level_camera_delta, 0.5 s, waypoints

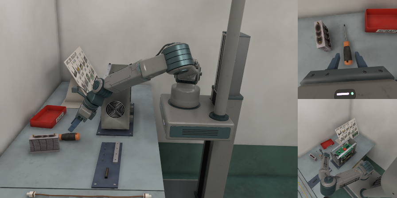R -300 569 1044, -59 81 -2, -4 0 100, 48. Base. Camera 639, 2 38 93, 100 -6 0

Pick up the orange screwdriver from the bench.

R497522501500497500503 B500500500
